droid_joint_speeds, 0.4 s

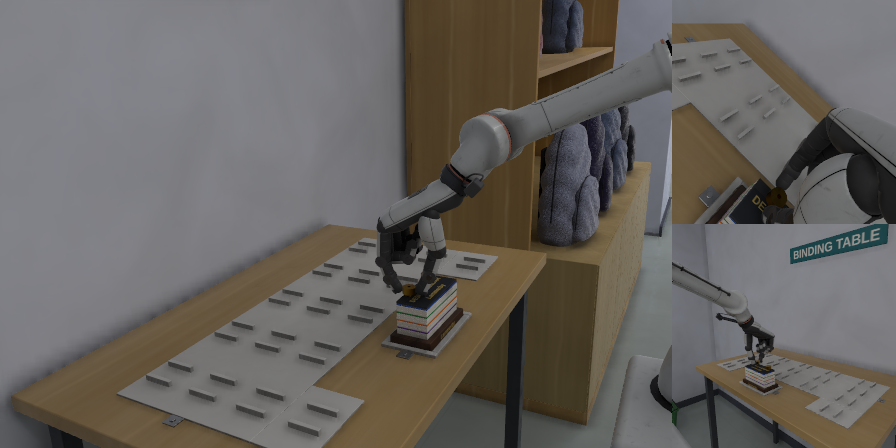R joints -2 -12 127 3 34 -25, 540 64 101, 0 1 -100, 98 19 1, 10, tips 22 44 176, 22 88 177, 10 63 100, -14 58 89, -30 57 80. Torso joints 376. Base. Camera 137 1027 542, 47 -83 -30, -88 -48 -5

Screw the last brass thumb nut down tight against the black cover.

[0.00, 0.00, 0.00, 0.00, 0.00, 0.00, 0.97, -0.049, 0.019, 0.000, 0.045, -0.019, 0.000, 0.000, 0.000, 0.000, 0.000, 0.000, 0.000, 0.000, 0.000, 0.000, 0.000, 0.000, 0.000, 0.000]
